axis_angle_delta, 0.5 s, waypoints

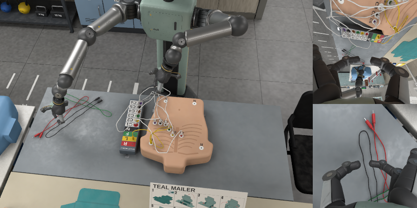R 742 -490 95, 21 -24 -95, -61 -79 7, 18, tips 0 -19 129, 23 102 129, 0 17 131, -23 103 129. L 564 45 313, 21 -36 -91, 95 30 10, 22, tips 0 21 129, 23 -103 129, 0 -19 131, -23 -102 129. Base. Camera 1546 329 1571, -57 -16 -81, -25 97 -2

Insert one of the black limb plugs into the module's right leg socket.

right position: -0.2 0.6 -9.0; rotation: 0.04 -0.05 1.00 3.1; gripper: 1.8; thumb: 0.0 0.0 0.0; index: 0.0 0.0 0.0; middle: 0.0 0.0 0.0; ring: 0.0 0.0 0.0
left position: 0.0 0.0 0.0; gripper: 2.3; thumb: 0.0 0.0 0.1; index: 0.0 -0.1 0.0; middle: 0.0 0.0 0.0; ring: 0.0 0.0 0.0
base: 0.0 0.0 0.0
